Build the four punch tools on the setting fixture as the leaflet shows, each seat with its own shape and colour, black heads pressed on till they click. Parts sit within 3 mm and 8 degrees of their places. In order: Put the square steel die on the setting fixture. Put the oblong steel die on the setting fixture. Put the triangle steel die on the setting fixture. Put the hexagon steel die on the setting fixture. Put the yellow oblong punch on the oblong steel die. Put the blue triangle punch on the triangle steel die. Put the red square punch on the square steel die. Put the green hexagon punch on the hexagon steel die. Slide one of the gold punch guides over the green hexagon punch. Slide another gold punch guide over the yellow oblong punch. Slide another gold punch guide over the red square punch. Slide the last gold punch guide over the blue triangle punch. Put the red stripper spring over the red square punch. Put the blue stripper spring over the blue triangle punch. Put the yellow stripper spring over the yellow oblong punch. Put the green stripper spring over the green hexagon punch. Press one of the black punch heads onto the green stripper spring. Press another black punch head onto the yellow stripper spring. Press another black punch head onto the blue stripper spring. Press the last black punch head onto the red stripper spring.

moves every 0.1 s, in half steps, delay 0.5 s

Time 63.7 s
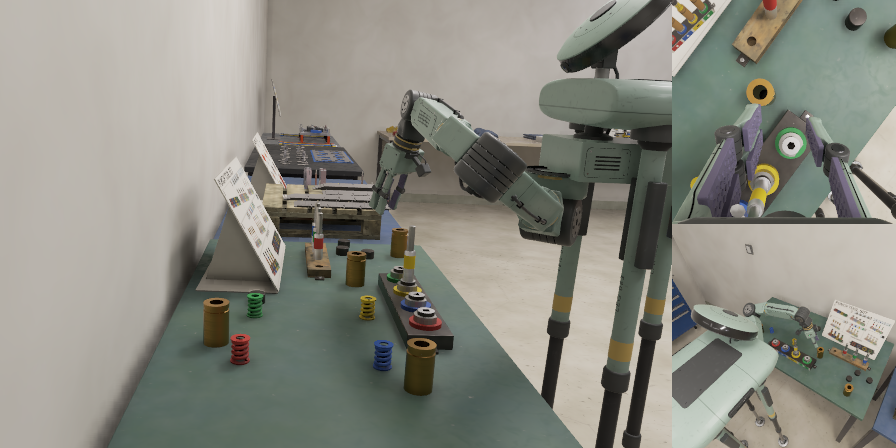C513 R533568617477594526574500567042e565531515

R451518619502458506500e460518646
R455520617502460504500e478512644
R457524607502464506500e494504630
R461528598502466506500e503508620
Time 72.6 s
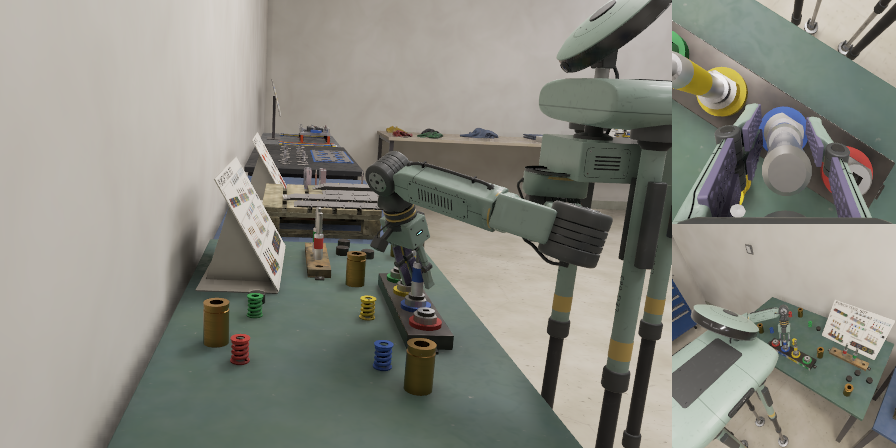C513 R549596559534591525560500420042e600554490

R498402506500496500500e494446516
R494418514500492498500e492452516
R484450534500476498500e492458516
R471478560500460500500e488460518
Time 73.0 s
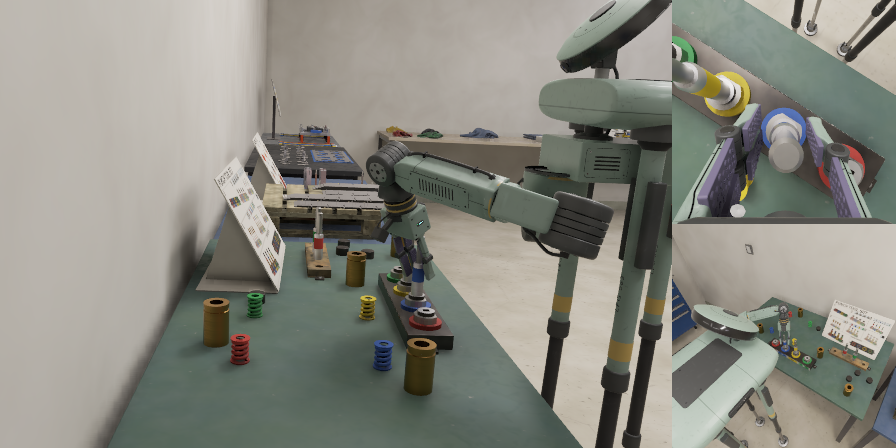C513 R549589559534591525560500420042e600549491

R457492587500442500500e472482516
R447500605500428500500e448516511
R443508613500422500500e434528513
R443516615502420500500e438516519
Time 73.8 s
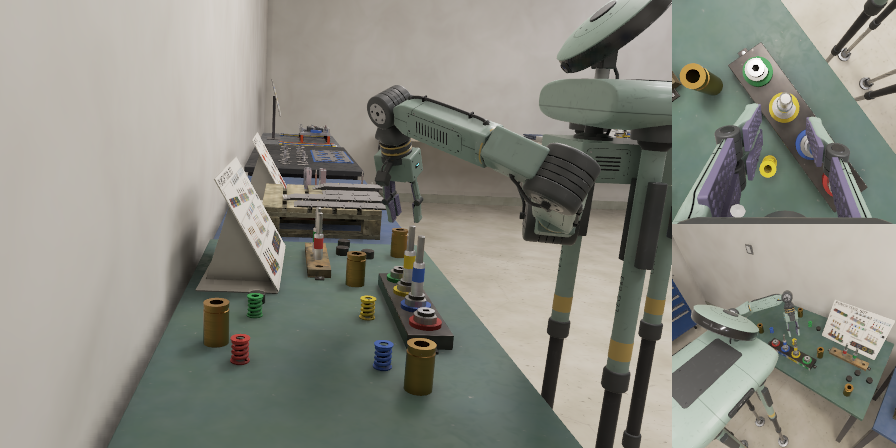C513 R540565578520591536588499453042e592534498

R445534609502422504500e399512577
R447532607502424502500e397512597
R447532605502426502500e403506611
R453528595500432504500e419500615
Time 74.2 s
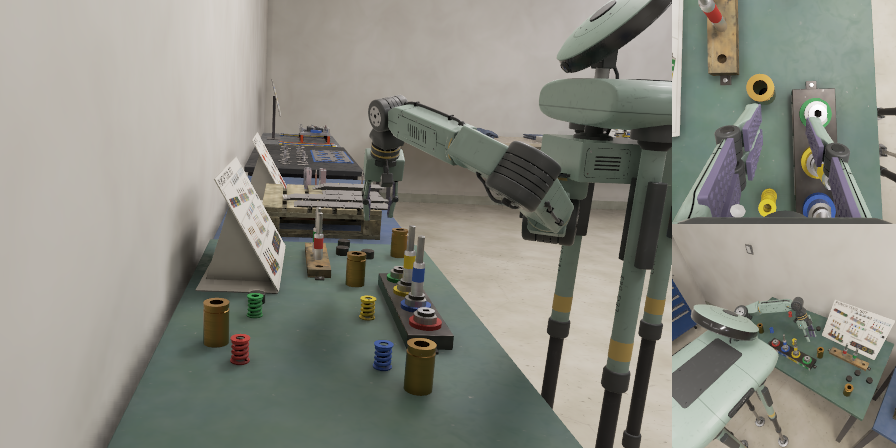C513 R527570603497591541599499511042e578533504

R465520572500448504500e441506595
R475514550502464502500e459516567
R486510526502480502500e478514536
Re492508512
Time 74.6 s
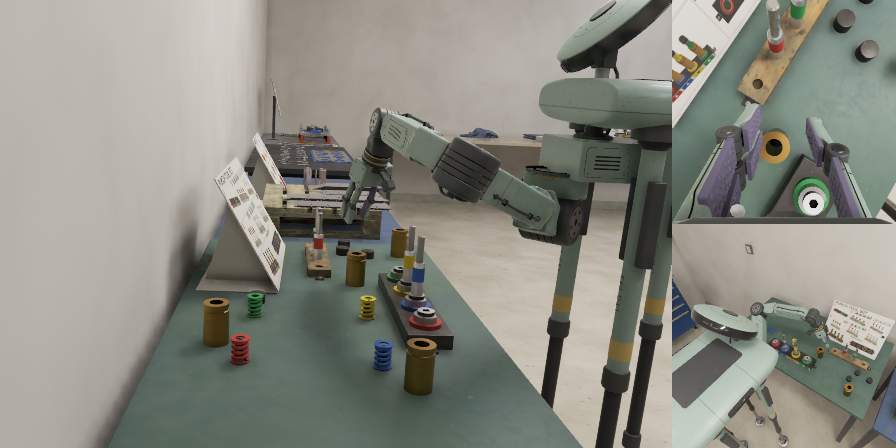C513 R515577627474591532577499564042e557534522

hold
hold
R484518508
R470538514
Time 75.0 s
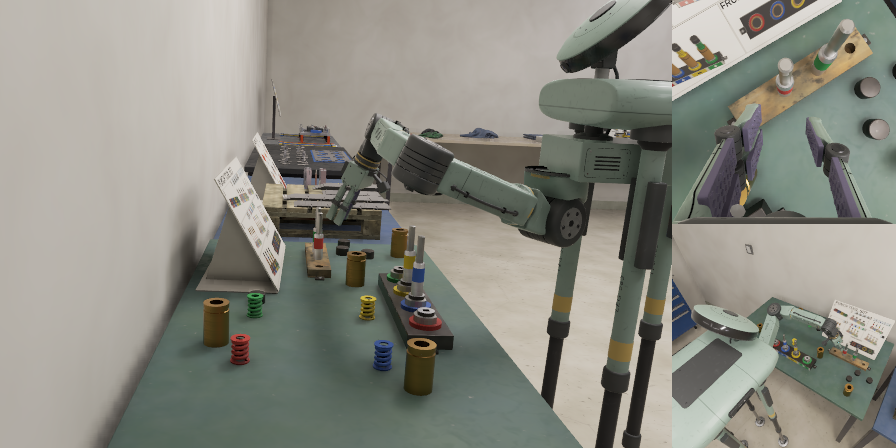C513 R507582644463591520546499589042e543536543

R460558518
R458566519500500500500e484530520
R464566518
R474560512
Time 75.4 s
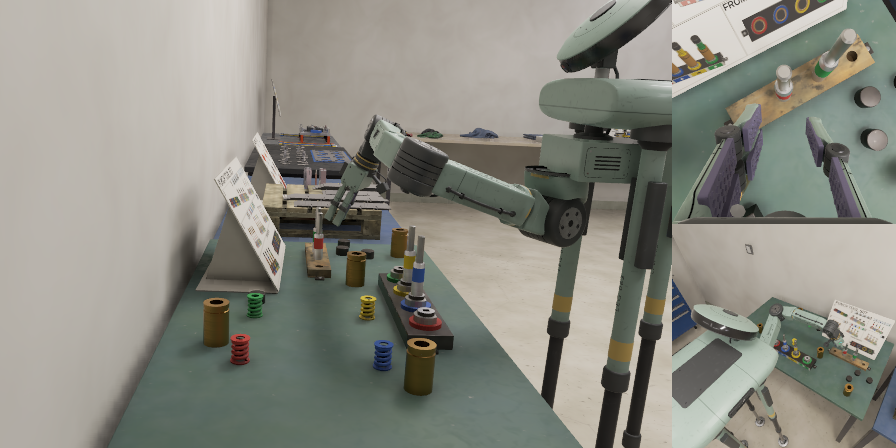C513 R507583645462591519543500590042e542537544

R482546510
R486532506500500500460
R492516504500500500460
R498506502500500502460
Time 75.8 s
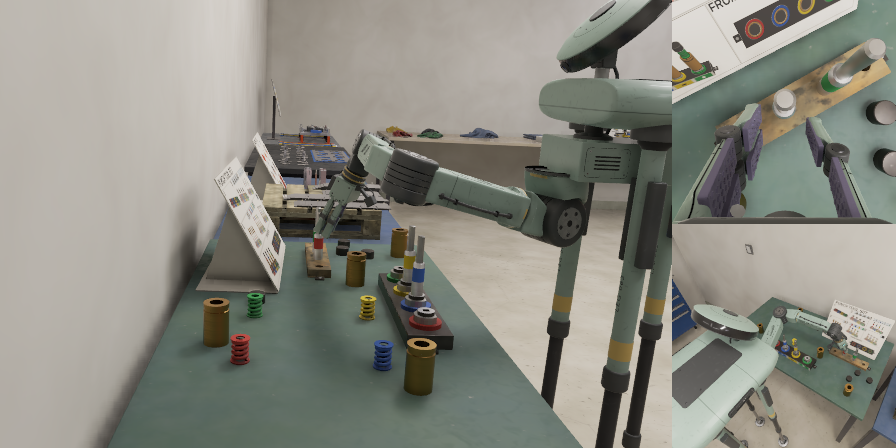C513 R499594648462591519544500590042e538543548

R500502500500500502462
hold
hold
hold
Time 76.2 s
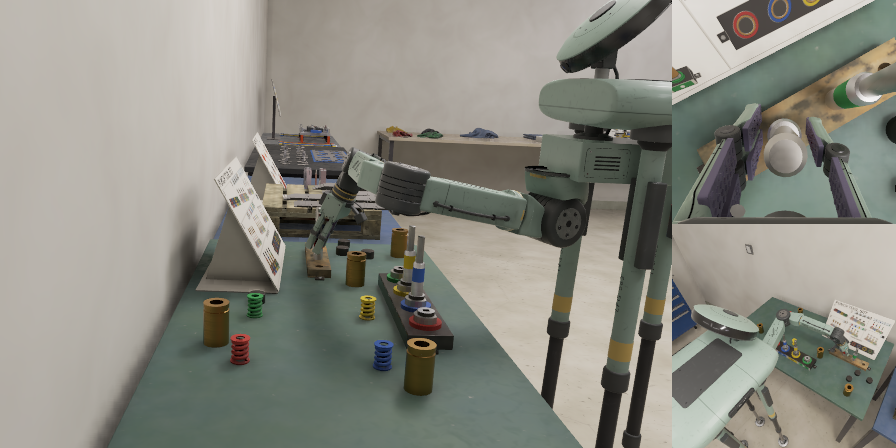C513 R494605651463591518544500590042e536549551

hold
R500488500
R500476500
R500472500e504482498
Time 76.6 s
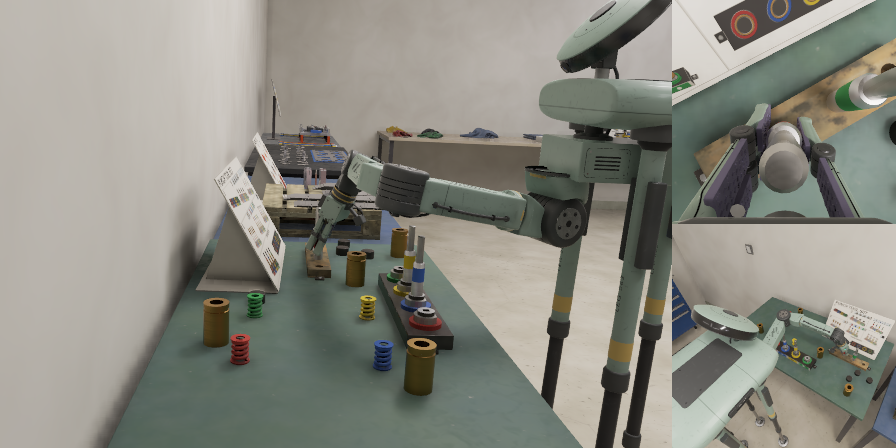C513 R494606651462591518544500590024e536549551

R500476500e504482498
R500486500
hold
hold
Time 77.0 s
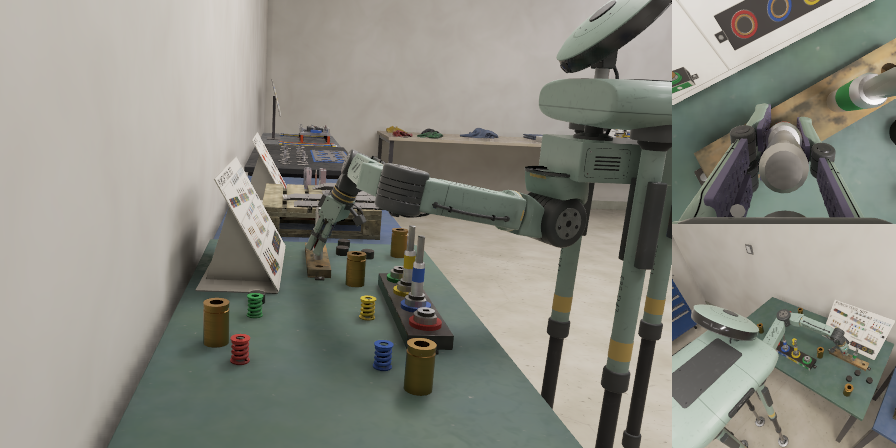C513 R494605651462591518544500590024e536549551

R502476486500504500500
R504454466500510500500
R507438440500518500500
R511438422500526498500e539490418
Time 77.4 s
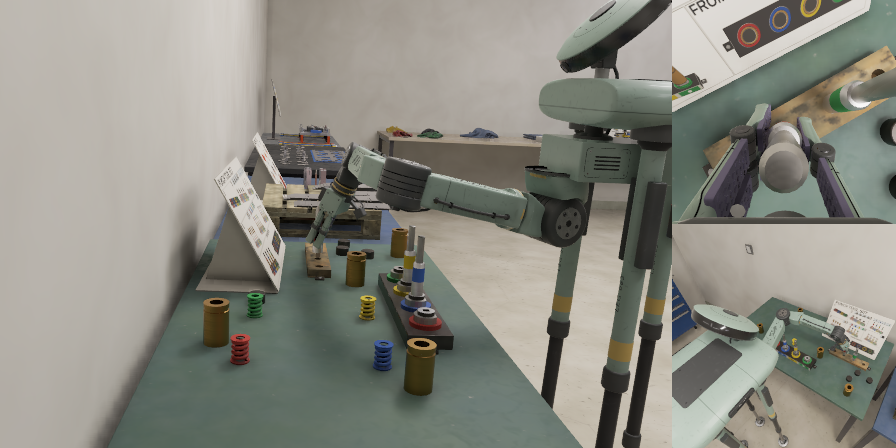C513 R494601651462591518544500590024e537546551

R513450408500532498500e549500405
R517468400500536500500e555518401
R523484388500540500500e563536397
R529496386500540498500e567546405
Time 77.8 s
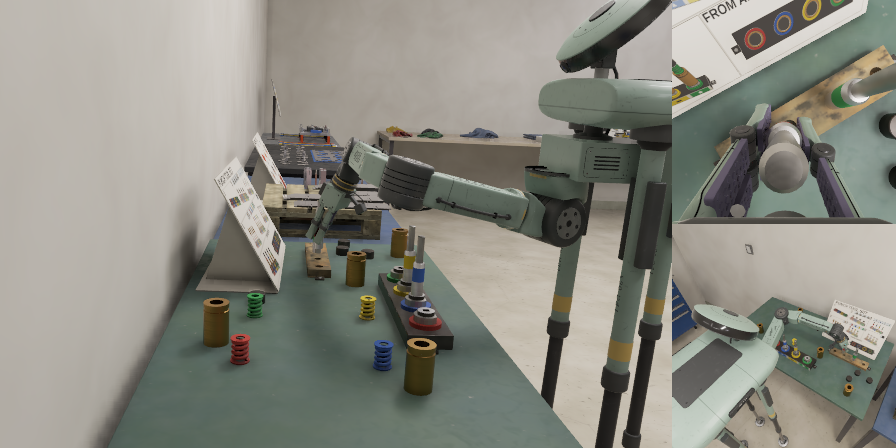C513 R494596647462591520547500588024e538545547

R535500386500540498500e573548413
R539500386500542498500e575550423
R543498387500544498500e575546435
R547500391498542500500e575544445
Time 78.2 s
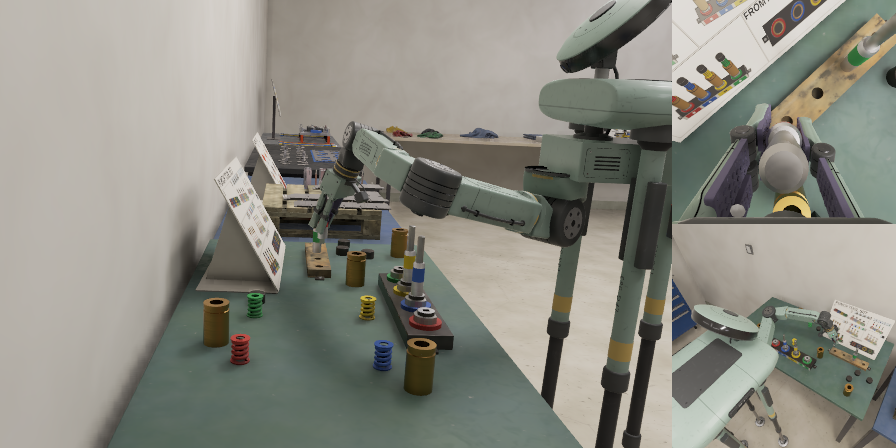C513 R497585628468590528566500575024e548545527

R553500393498542500500e573546453
R557498395500542498500e570540461
R563500395500544498500e570534467
R567502399498542498500e566534473
